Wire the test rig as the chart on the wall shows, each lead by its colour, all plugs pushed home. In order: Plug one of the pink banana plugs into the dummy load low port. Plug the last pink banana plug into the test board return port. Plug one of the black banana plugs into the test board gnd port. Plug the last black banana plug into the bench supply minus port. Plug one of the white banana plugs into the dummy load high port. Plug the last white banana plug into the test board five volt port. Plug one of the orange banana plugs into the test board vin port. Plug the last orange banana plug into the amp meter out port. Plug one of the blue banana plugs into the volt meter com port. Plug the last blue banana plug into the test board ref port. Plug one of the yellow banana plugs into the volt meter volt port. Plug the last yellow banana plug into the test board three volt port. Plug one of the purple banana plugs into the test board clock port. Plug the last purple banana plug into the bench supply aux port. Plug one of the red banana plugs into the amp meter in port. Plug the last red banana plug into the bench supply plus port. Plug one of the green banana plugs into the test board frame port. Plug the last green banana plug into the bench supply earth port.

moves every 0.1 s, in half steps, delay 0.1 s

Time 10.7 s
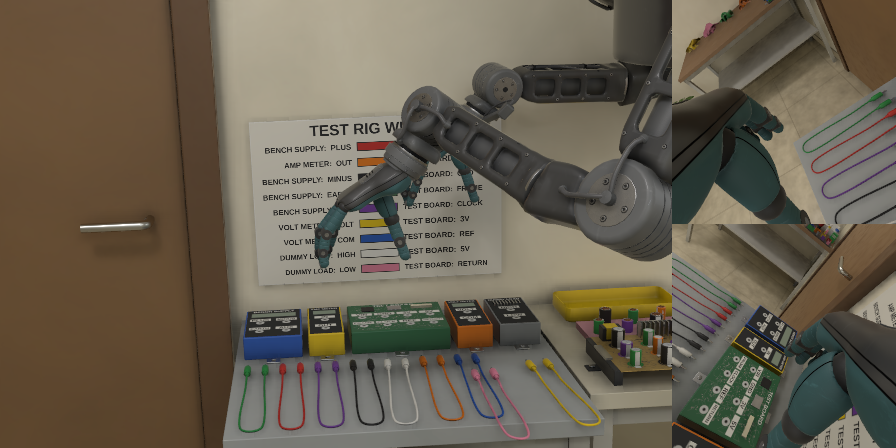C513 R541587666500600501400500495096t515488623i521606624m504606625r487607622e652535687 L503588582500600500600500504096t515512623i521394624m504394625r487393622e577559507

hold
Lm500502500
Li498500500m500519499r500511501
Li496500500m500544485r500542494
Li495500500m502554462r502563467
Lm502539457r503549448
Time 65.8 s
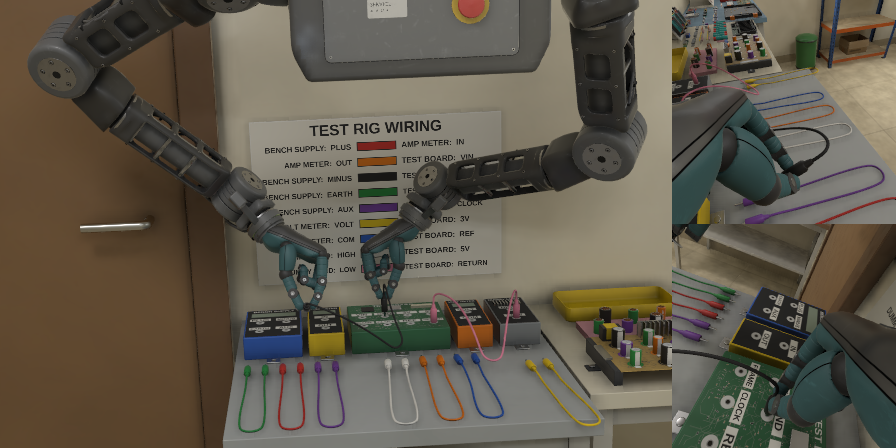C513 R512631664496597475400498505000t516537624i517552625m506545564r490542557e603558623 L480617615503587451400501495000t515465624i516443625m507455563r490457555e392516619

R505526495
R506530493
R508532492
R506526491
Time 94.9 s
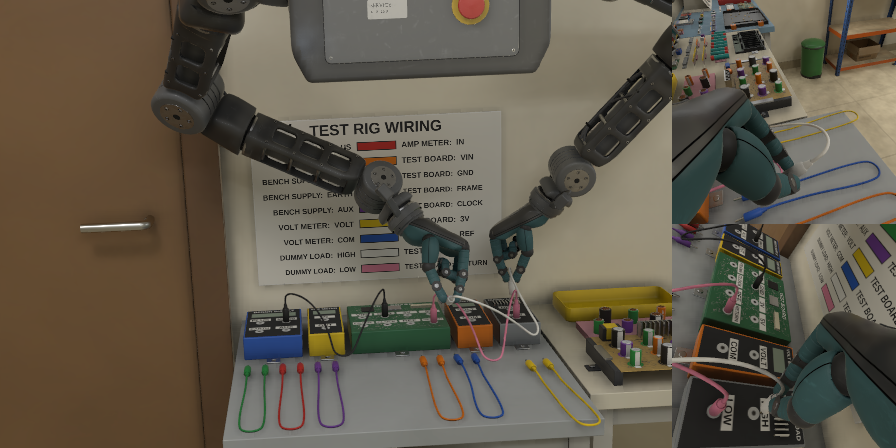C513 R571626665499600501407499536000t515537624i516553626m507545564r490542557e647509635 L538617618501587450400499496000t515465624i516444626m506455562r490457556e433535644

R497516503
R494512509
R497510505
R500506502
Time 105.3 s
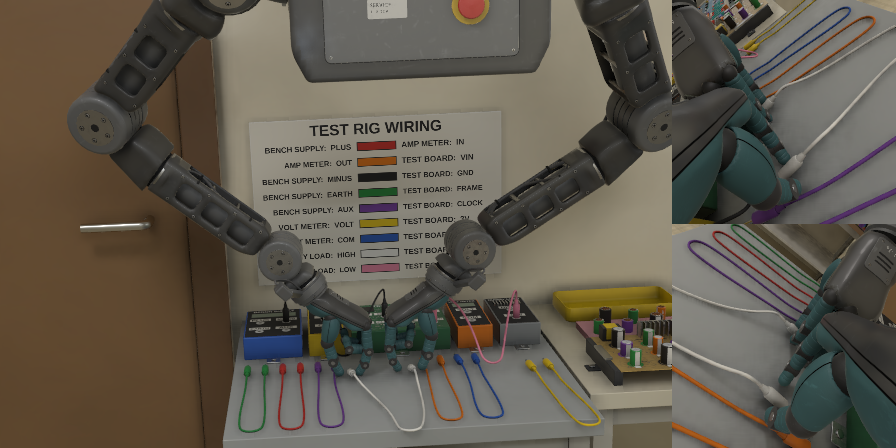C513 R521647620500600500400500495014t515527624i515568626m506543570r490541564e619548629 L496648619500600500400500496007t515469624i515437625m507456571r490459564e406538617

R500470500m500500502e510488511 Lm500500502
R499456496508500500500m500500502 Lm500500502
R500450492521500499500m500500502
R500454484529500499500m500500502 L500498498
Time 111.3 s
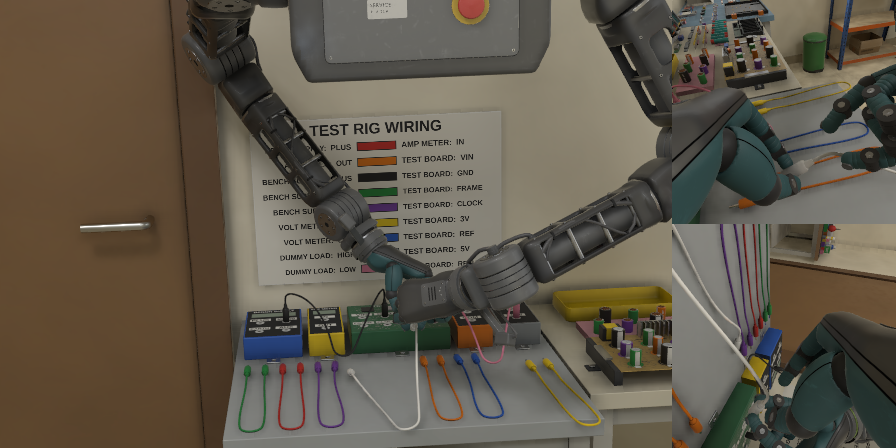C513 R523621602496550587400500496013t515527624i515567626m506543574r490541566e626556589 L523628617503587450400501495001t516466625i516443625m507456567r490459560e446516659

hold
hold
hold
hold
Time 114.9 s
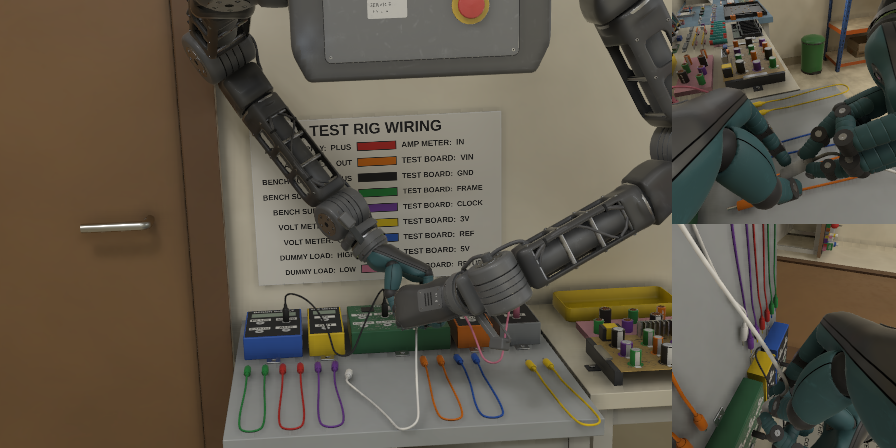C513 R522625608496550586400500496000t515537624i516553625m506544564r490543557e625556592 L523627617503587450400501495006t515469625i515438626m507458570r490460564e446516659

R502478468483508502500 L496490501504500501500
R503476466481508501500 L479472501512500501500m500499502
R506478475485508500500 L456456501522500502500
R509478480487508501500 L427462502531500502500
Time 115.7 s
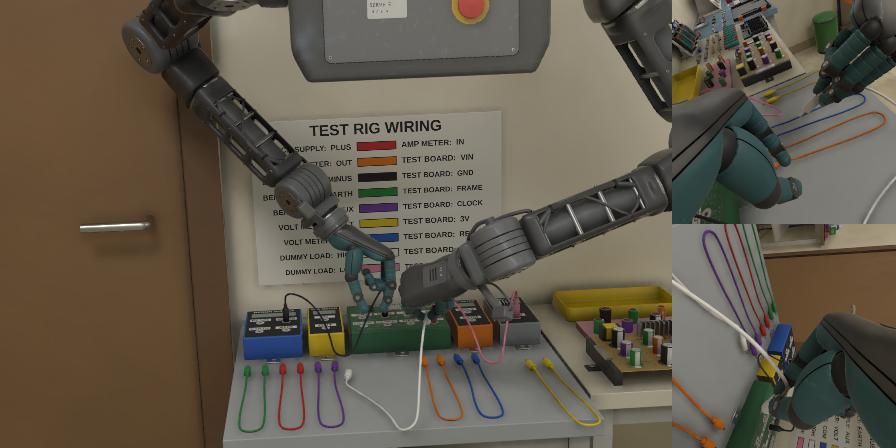C513 R528617599506569572400500508000t515537624i516553625m506544564r490543557e632552587 L501624619501599483400500496006t515469625i515438626m506457574r490460566e416513647

R524484502487506501500 L478572507528500503500
R518488501491504502500 L493560504522500502500
R514492502496504501500 L497540503514500502500
L497520503
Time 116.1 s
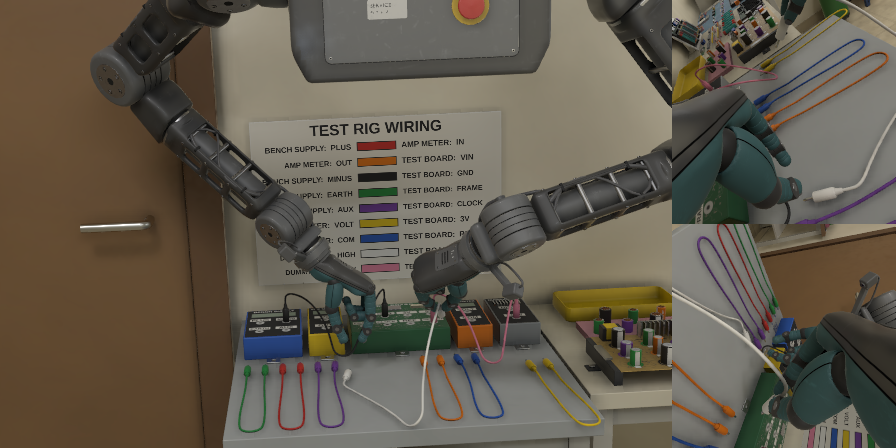C513 R532614599507574567401500511000t515537624i516553625m506544564r490543557e636549588 L498636621500600498400500496006t515469625i515438626m506456574r490460566e411525637

L500506500502500500500
R500500500498500500500
hold
hold
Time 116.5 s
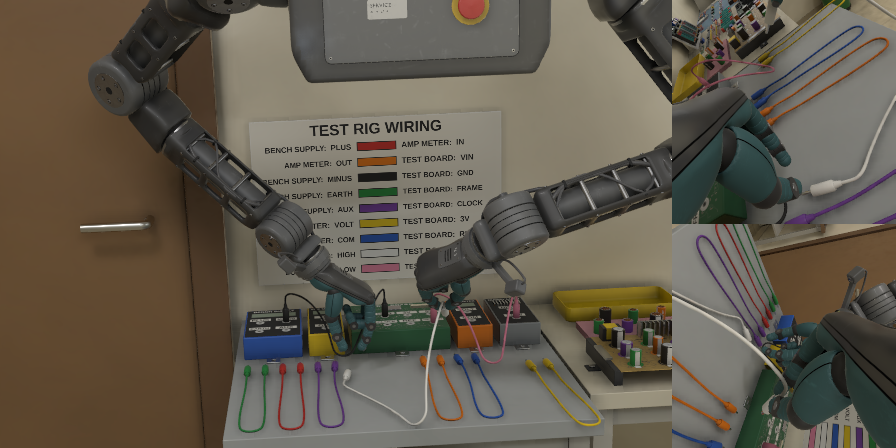C513 R533614599508574566401500512000t515537624i516553625m506544564r490543557e636548587 L498637621500600500400500496006t515469625i515438626m506456574r490460566e411526636

L495512497500512500500
L492522490500524500500
L491528487500530498500
L491528487500528498500
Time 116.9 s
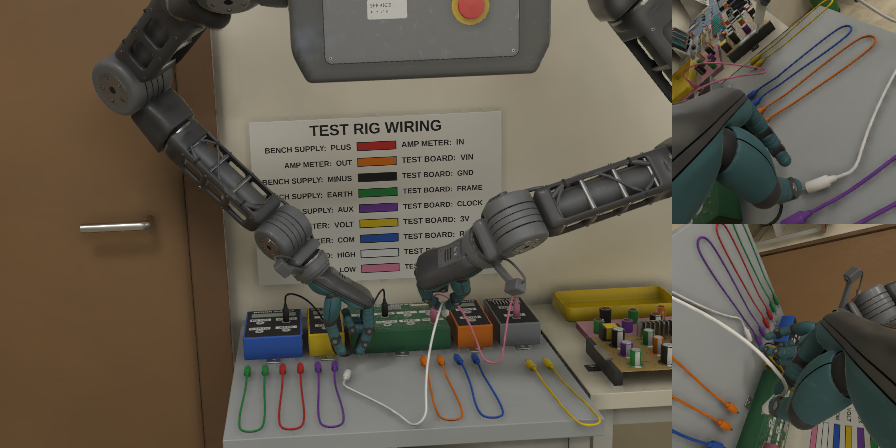C513 R533614599508574566401500512000t515537624i516553625m506544564r490543557e636548587 L497640620500600500400500507006t515469625i515438626m506456574r490460566e414526639

L492532490500518500500
L499532498
L500526498
L500516500
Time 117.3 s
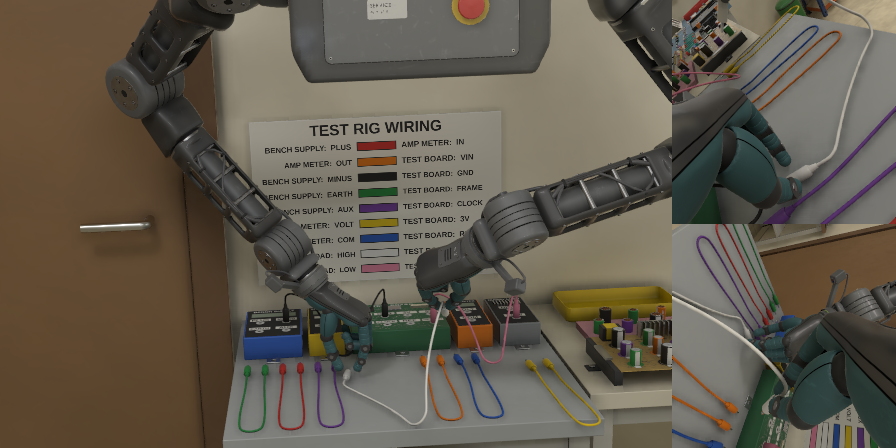C513 R533614599508574566401500512000t515537624i516553625m506544564r490543557e636548587 L496647618500600500402500518006t515469625i515438626m506456574r490460566e418529639

hold
hold
Li500499500
Lt500494500i501505500
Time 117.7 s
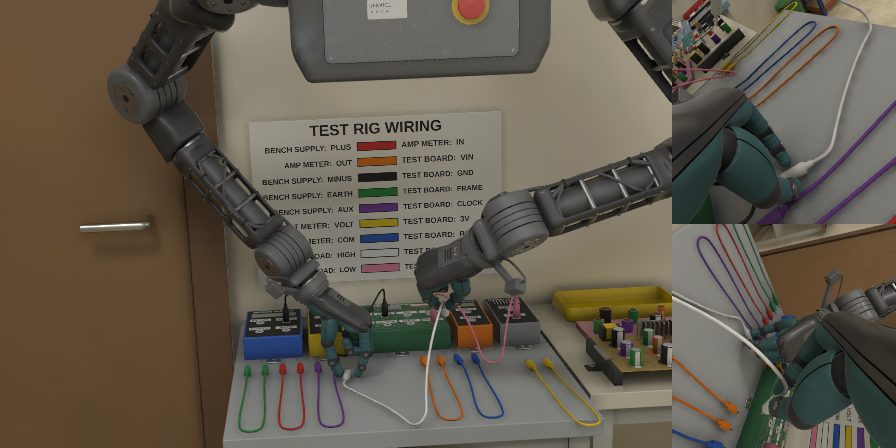C513 R533614599508574566401500512000t515537624i516553625m506544564r490543557e636548587 L496648618500600500402500518006t515469625i515438626m506456574r490460566e418530639

hold
Lt500494500i501506500
Lt499498500i500506500
Lt500495498i501506498
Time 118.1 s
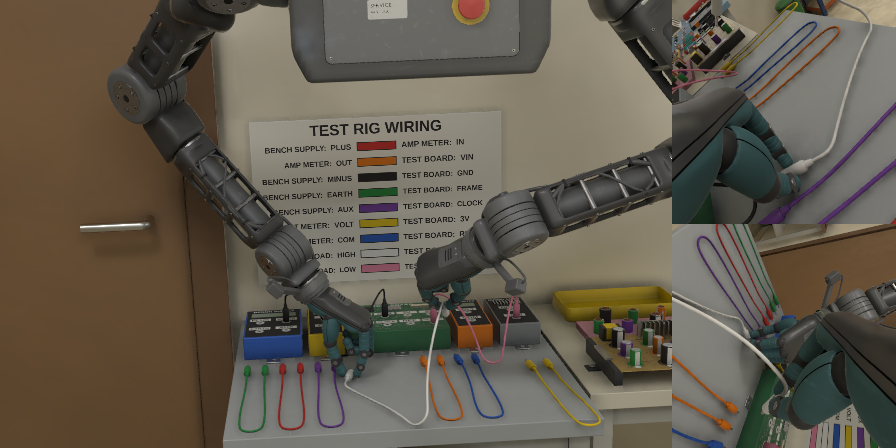C513 R533614599508574566401500512000t515537624i516553625m506544564r490543557e636548587 L496648618501600500402501518001t515465625i516441627m506456574r490460566e418530639

Lt501490497i502510496m500500497r500500498
R502498500 Lt501489496i502511495r500500497
R511496507498500501500 L496494499t501488496i502512496m500500497r500500497
R525494515493502502500 L499480498m500500497r500500497
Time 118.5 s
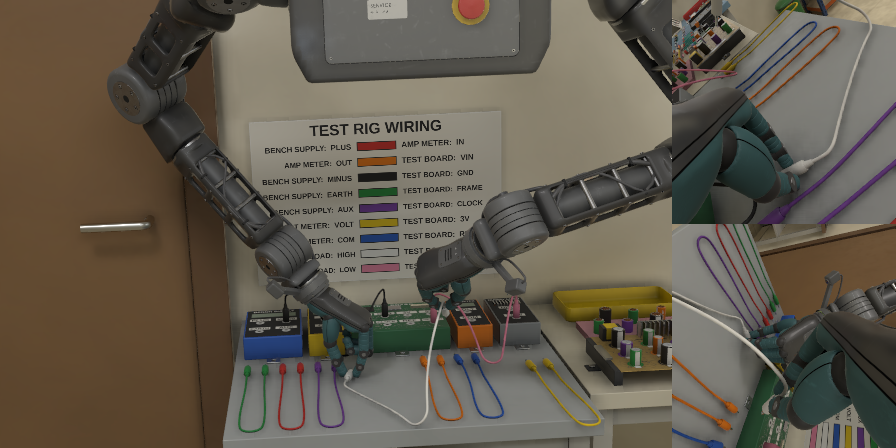C513 R533614599508575566401500512000t515537624i516553625m506544564r490543557e637548588 L496648618500600500402500518000t515463624i516442626m506456571r490460563e417529639

R548490529487506503500 L501460496m500500497r500500497
R565486537480508505500 L501446494m500500497r500500497
R581484546476508506500 L501432494496500501500
R592482553473508508500 L504424493491498502500m500500497r500499497
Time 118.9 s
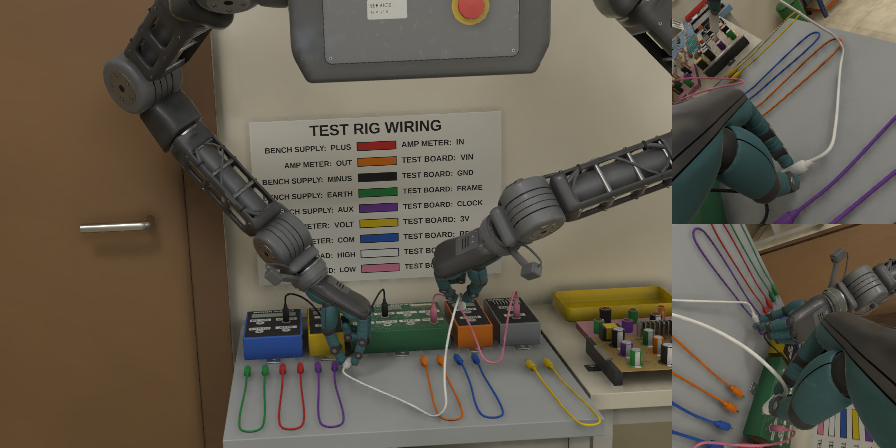C513 R544612605508582557401499516000t515537624i516553625m506544564r490543557e649535592 L496639617500600500402500517000t515463624i516442626m506456568r490460559e415521643

R594482561473510508500 L508422494485494500500
R585484570473510508500 L514424493479492501500m500500497e496446522
R567488583473510508500 L532436498477490502500m500500497r500499499
R552492596474510506500 L553450501477490500500
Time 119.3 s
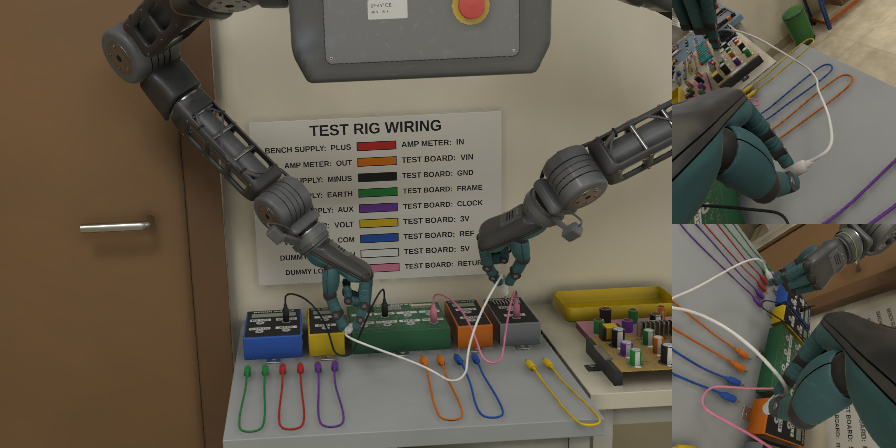C513 R563609620506593537403497523000t515537624i516553625m506544564r490543557e660514597 L499621615500599487401501512000t515463624i516442626m506456564r490458557e416510648

R534498602474510506500 L567470505479492501500
R519502602473510508500 L571486506479492501500m500499499r499499499
R511502600475510508500 L570496508481492501500
R511502594478508507500e489492557 L566500509481492501500
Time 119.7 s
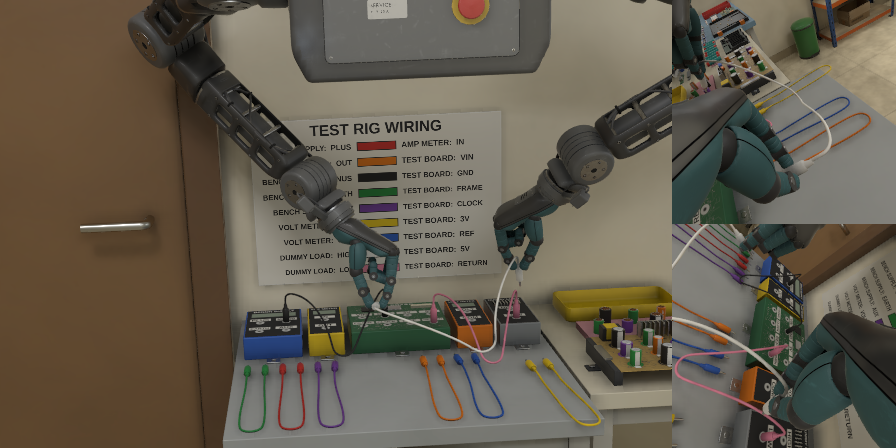C513 R568609638504598521404498529000t515537624i516553625m506544564r490543557e660509605 L511617616500597474400502506000t515463624i516442626m506455563r490457556e431508657

R509506587478508507500 L564500508481492501500
R509512587478508505500 L562500508484492500500
R508518583478508505500 L562500508484494500500
R507534570484506504500 L560502507484494500500
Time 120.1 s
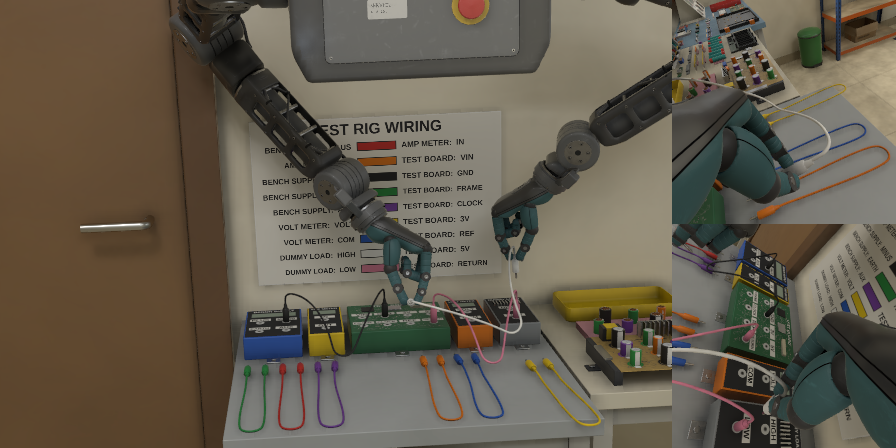C513 R570612656501600505406499535000t515537624i516553625m506544564r490543557e657508619 L525617617501592462400501501000t515463624i516442626m507455562r489457556e446508662

R506554555 L562502510484492500500
R503558530 L550500505485492500500
R501546513 L537500501489496501500
R501528504 L520500501t502489497
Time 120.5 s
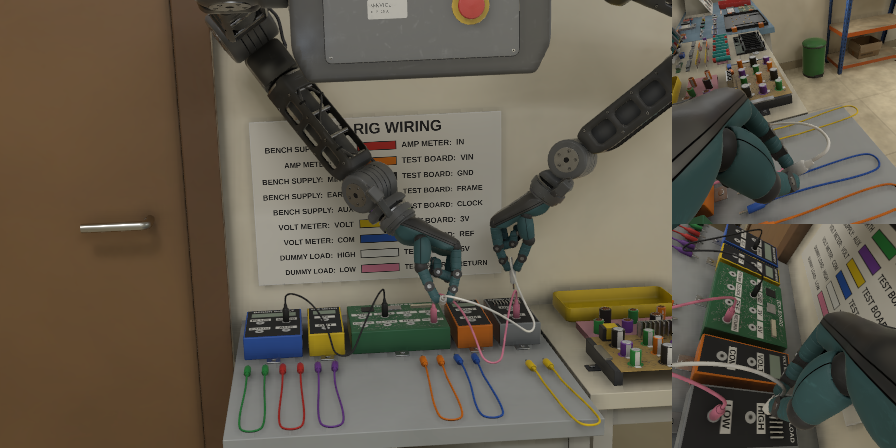C513 R571622666500600500407500536000t515537624i516553625m506544564r490543557e651511628 L536617618502587451400500496000t515463624i516442626m507455562r489457556e459507663

L508500500
hold
hold
R480504489494498509500e478480546
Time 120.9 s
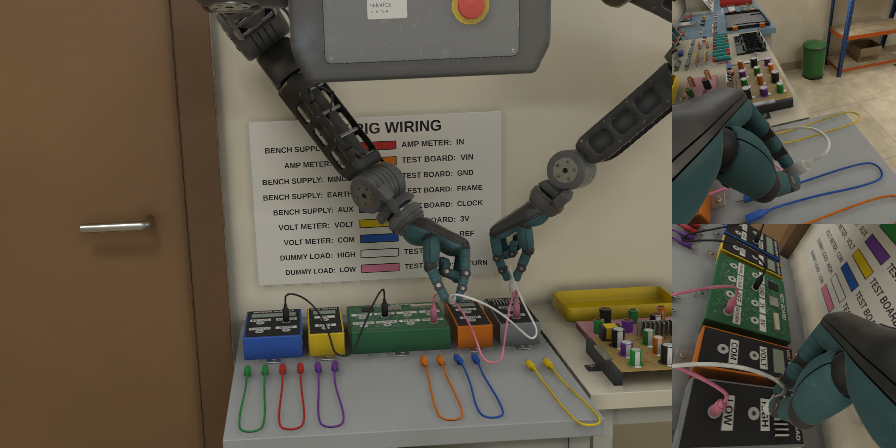C513 R571624666500600500407500536000t515537624i516553625m506544564r490543557e650512629 L538617618502587450400500496000t516463625i516442626m507455562r489457556e460507663

R484508490491498512500
R510506511495502505500
R523508514496504501500e465458557
R512510501490502506500e468474543
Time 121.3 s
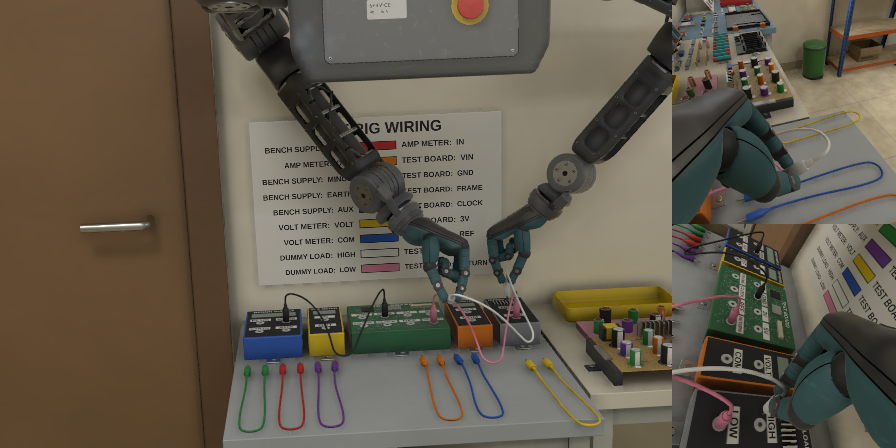C513 R571625666495600496407497537000t515537624i516553625m506544564r490543557e643504643 L538617618502587450400500496000t516463625i516442626m507455562r489457556e460507663

R500510502492498506500e477492527
R496514499
R496514501498500500500
R495512503
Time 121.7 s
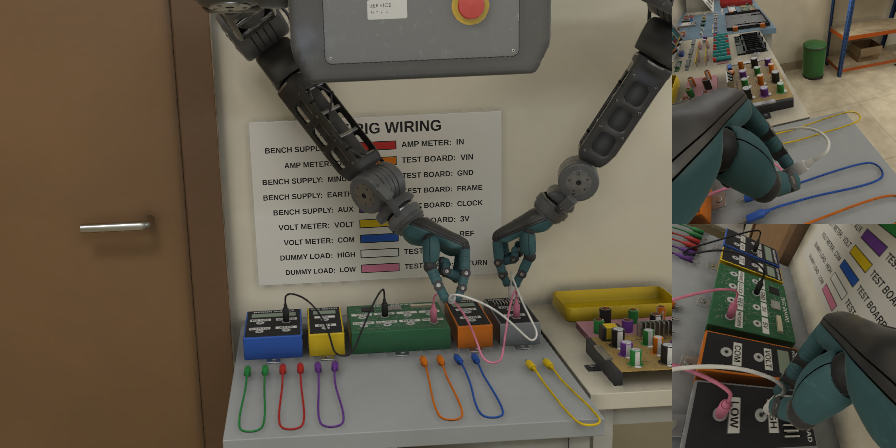C513 R571628665492599492407496536000t515537624i516553625m506544564r490543557e639504647 L538617618502587450400500496000t516463625i516442626m507455562r489457556e460507663

R499508506
hold
hold
hold
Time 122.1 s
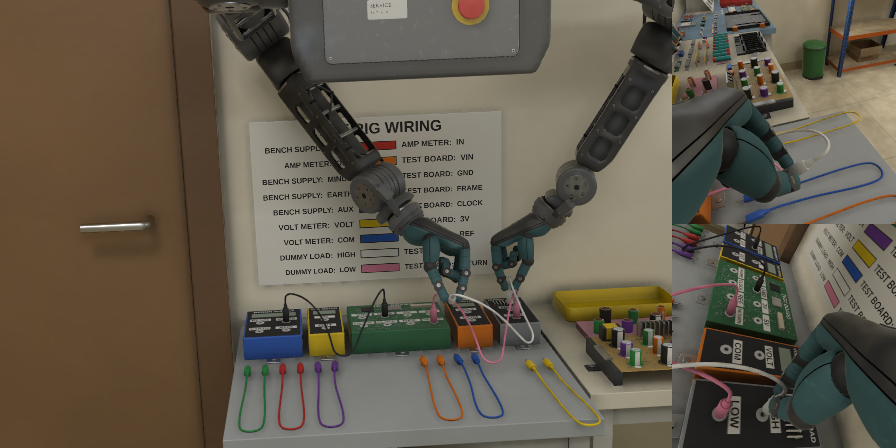C513 R570629666492599492407496537000t515537624i516553625m506544564r490543557e638504647 L538617618502587450400500496000t516463625i516442626m507455562r489457556e460507663

hold
R503510497
R503520495
R503524495e500522492
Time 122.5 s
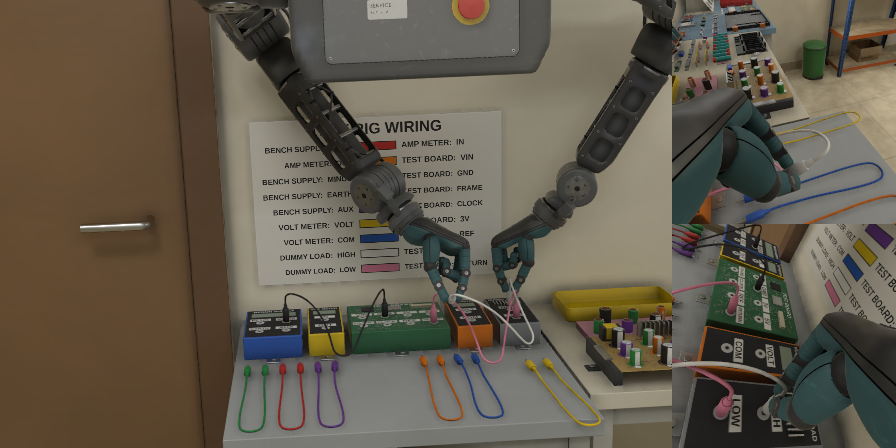C513 R571631666492599492407496537000t515537624i516553625m506544564r490543557e638506647 L538617618502587450400500496000t516463625i516442626m507455562r489457556e460507663

R503522497
R505522495
R503522495
hold
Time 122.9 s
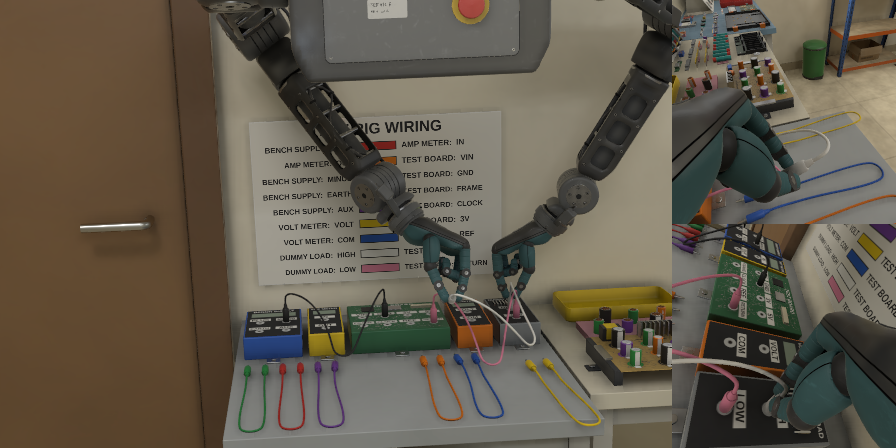C513 R571633666492599492407495537000t515536623i516553625m506544564r490543557e638508646 L538617618502587451400500496000t516463625i516442626m507455562r489457556e460507663

R504520493
hold
hold
R503508497t500507499i501493498m500500501r500500501
R502498500t500503500i500498499m500500502r500499503
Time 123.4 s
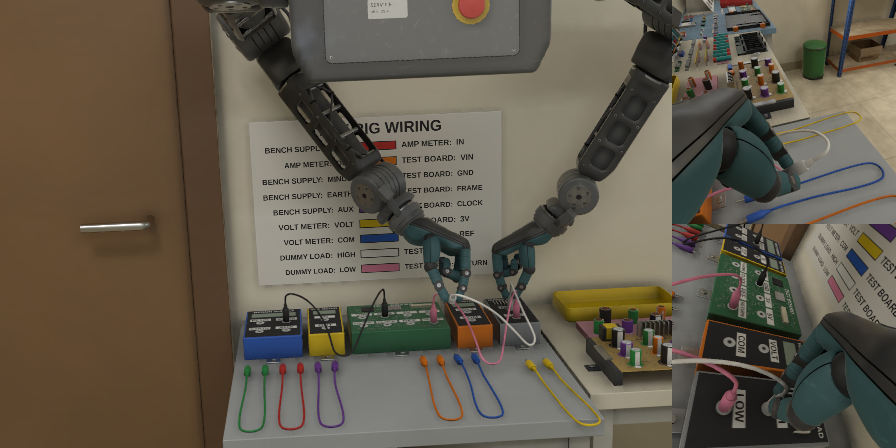C513 R571633666492599492407495537000t515536624i516553625m506544564r490543557e638508646 L538617618502587450400500496000t516463625i516442626m507455562r489457556e460507663

R500498500t500496500i499507500m500499505r500498506
R500494502t500491500i499512500m500499508r500498507
R501470504t500491500i499513500r500499506
R501442504502500500500i499508500m500500505
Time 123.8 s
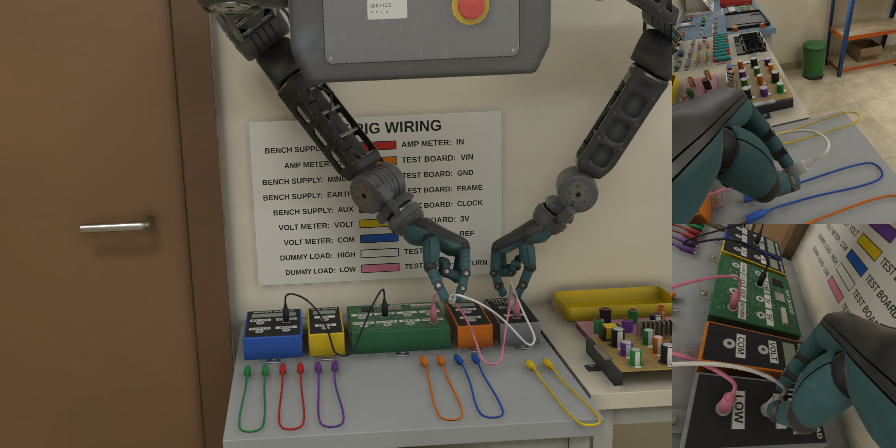C513 R571630666492599492407496536010t515529624i516564625m507543572r490540565e638505647 L538617618502587450400500496000t516463625i516442626m507455562r489457556e460507663

R501424494509498498500
R502424476516494496500
R503440457524492496500
R507460448530490495500
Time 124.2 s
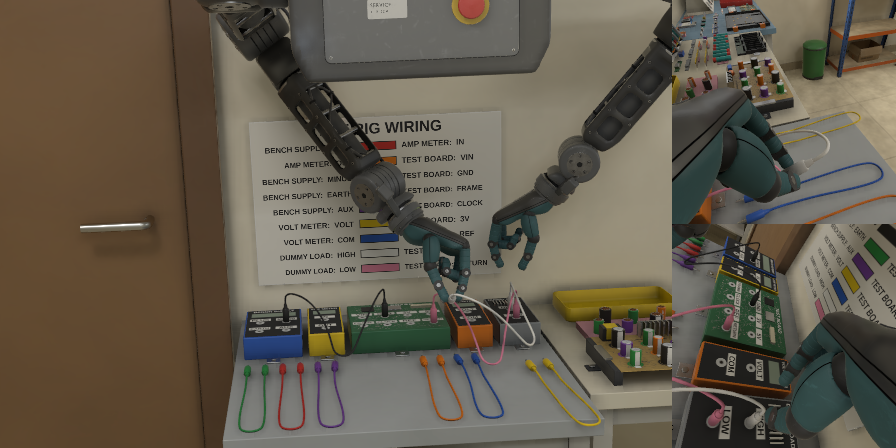C513 R571614662495600505405493532014t515527624i515567625m507543575r490540566e651501632 L538617618502587450400500496000t516463625i516442626m507455562r489457556e460507663

R512476445531490493500e554532378
R513484450529492493500e533520403
R510488453528492495500e523512419
R511494449526492494500e518506430
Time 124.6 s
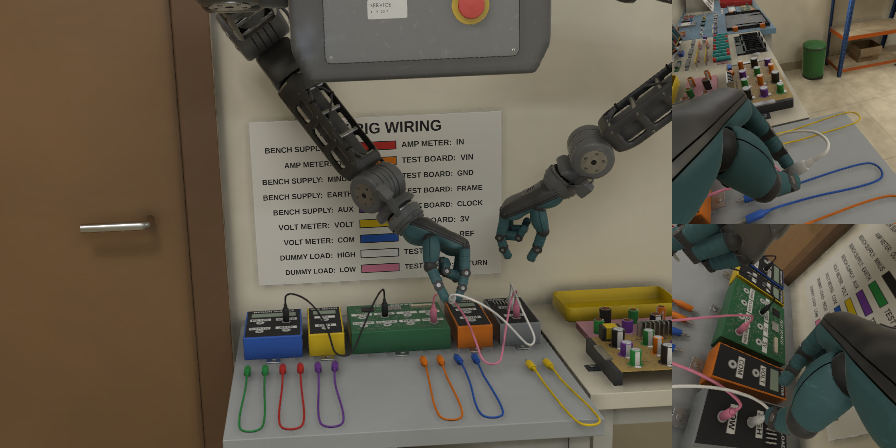C513 R574611653498597523404492525014t515527624i515567625m507543575r490540566e660506610 L538617618502587450400500496000t516463625i516442626m507455562r489457556e460507663

R509494449526492494500e513500443
R509494451526492494500e509498451
R509494449526490494500
R510494445526490494500
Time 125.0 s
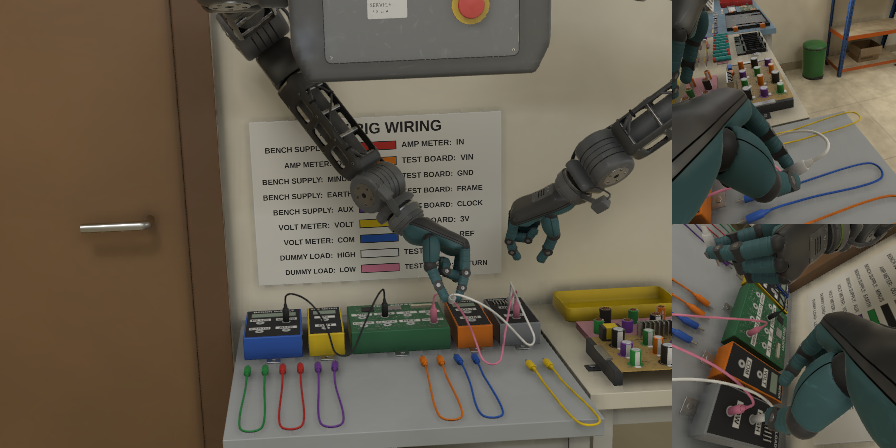C513 R576609643500591541402492518014t515527624i515567625m507543575r490540566e662505599 L538617618502587450400500496000t516463625i516442626m507455562r489457556e460507663

R509492440531490493500
R511492435535490492500
R510492428537488493500
R512492429537488493500
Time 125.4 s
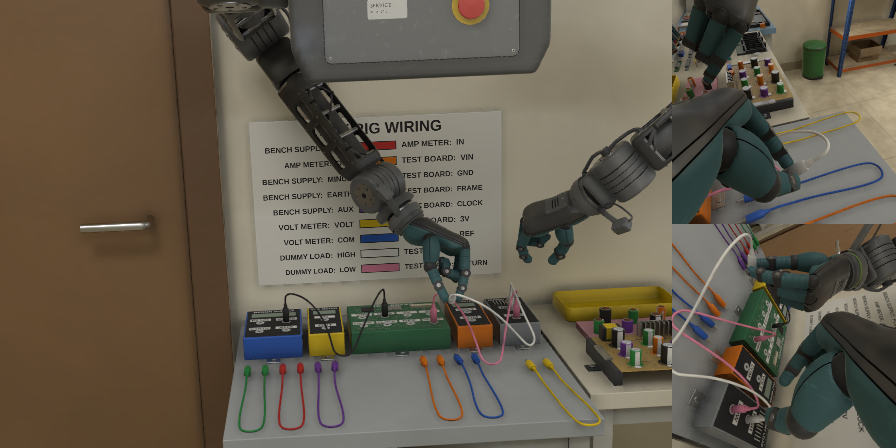C513 R578607630501579561401493510014t515527624i515567625m507543575r490540566e663503594 L538617618502587450400500496000t516463625i516442626m507455562r489457556e460507663

R514492431537488491500
R512492431537488491500
R508492428537488491500
R502492428535488492500
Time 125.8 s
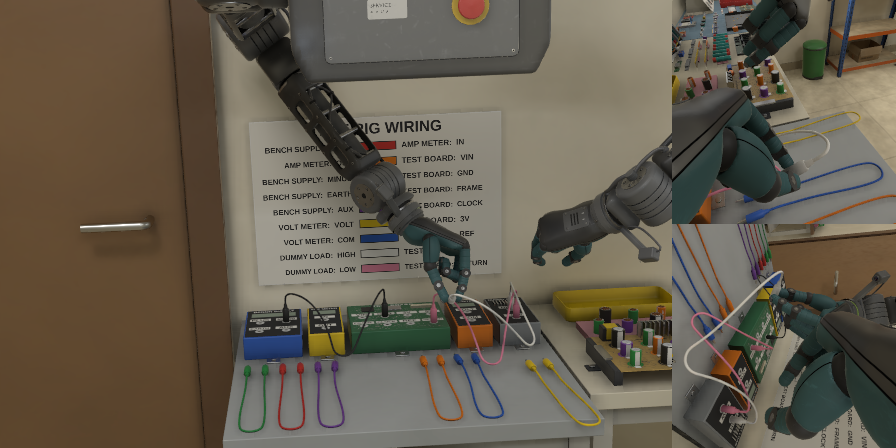C513 R581604616499560580400498500014t515527624i515567625m507543575r490540566e663505591 L538617618502587450400500496000t516463625i516442626m507455562r489457556e460507663

R478492432526490494500
R440494443
R409496460
R391498480
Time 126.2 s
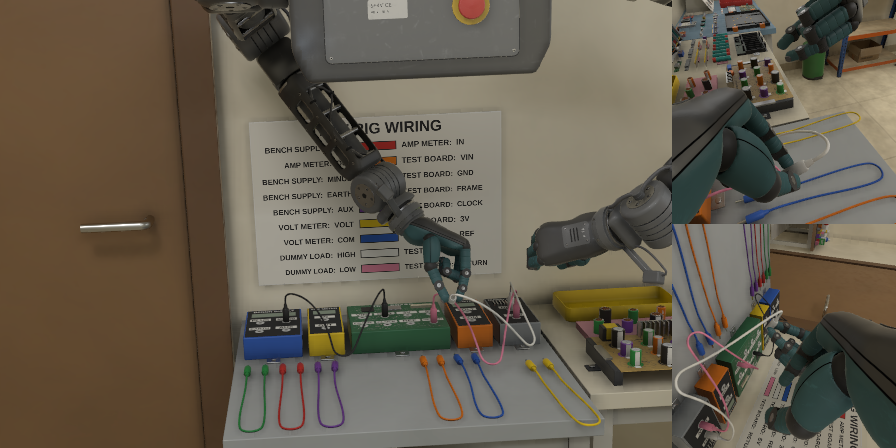C513 R567602604497550586400500496014t515527624i515567625m507543575r490540566e660515587 L538617618502587450400500496000t516463625i516442626m507455562r489457556e460507663

R388500492
R387502496500500500500
R397512498
R411526502
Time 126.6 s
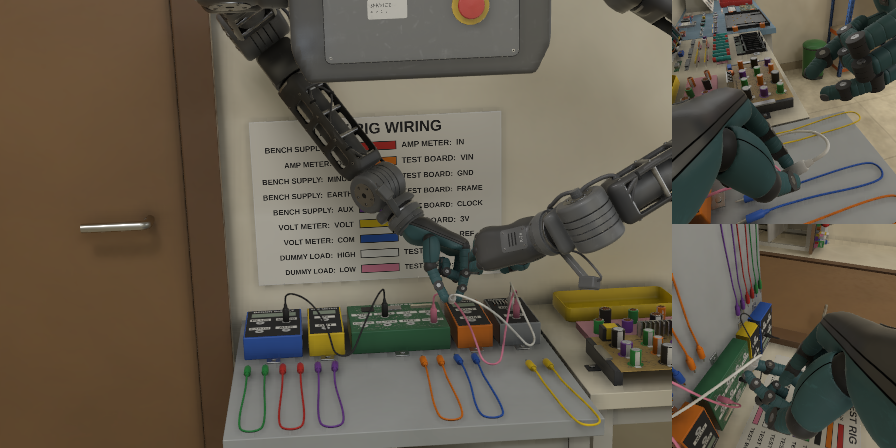C513 R547603603497550587400501496014t515527624i515567625m507543575r490540566e650533581 L538617618502587450400500496000t516463625i516442626m507455562r489457556e460507663

R438536507
R469538507
R494528507
R501514502
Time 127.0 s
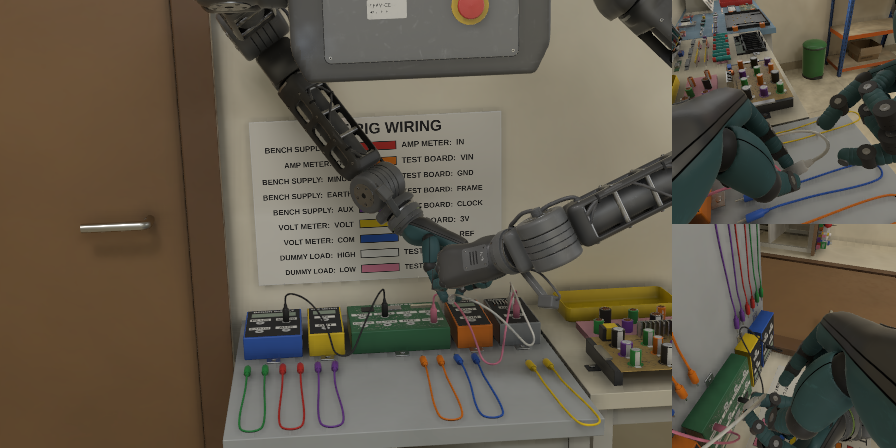C513 R539610604497550587400501496014t515527624i515567625m507543575r490540566e643541580 L538617618502587450400500496000t516463625i516442626m507455562r489457556e460507663

hold
hold
hold
R498516524t500504500i500496500
R495528542
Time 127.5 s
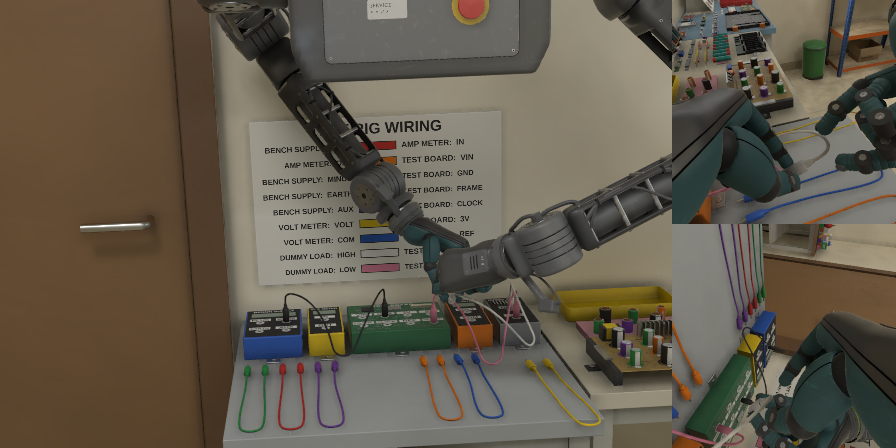C513 R539612606497550586400501496013t515527624i515566625m507543575r490540566e643542581 L538617618502587450400500496000t516463625i516442626m507455562r489457556e460507663

R495522536t500504500i500496500
R497508512t500503500i501496500
Rt500503500i501496500 Lt503489496i501511496
Rt500503500i501496500
